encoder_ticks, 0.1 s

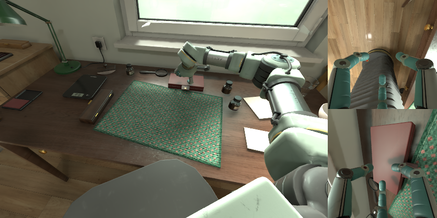R joints 89 49 -92 87 -154 90 78, 665 -405 829, 52 -33 -79, -32 78 -54, 48, tips 0 -32 146, 28 17 147, -27 16 146. L joints 99 82 -79 126 -126 134 -4, 326 405 901, 0 0 -100, 100 0 0, 71, tips 0 44 147, 37 -22 147, -37 -22 147. Torso joints 214. Base. Head -23 46. Camera 99 -31 1251, 64 -27 -72, -39 -92 0
3055,2608,1003,3038,291,3072,2940,48,0,-32,146,28,17,147,-27,16,146,3177,2985,1151,3485,611,3569,2004,71,0,44,147,37,-22,147,-37,-22,147,214,0,0,2048,1789,2570

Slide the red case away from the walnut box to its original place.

3061,2479,981,2878,283,3015,3150,48,0,-32,146,28,16,147,-28,16,147,3178,2985,1151,3484,611,3570,2003,72,0,44,146,38,-22,147,-38,-22,147,214,0,0,2048,1789,2570
